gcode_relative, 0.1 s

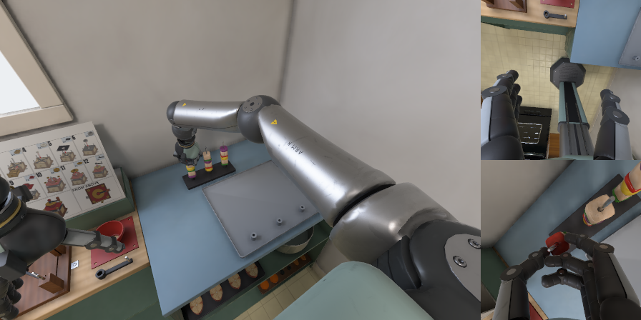R 789 -199 144, 36 -6 -93, -59 -79 -18, 0, tips 0 -27 146, 23 15 147, 0 -15 123, -23 -20 110. L 389 134 365, 0 0 -100, 0 -100 0, 126, tips 0 76 145, 23 -74 147, 0 -74 147, -23 -74 147. Base. Head -32 42. Camera 127 -44 728, 63 -39 -67, -53 -85 0

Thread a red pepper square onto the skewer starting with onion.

T1 G91 G1 X0.0 Y0.0 Z0.0 A0.0 B0.0 C0.0 S3.0
T1 M100 (thumb) 0.0 -1.5 0.1
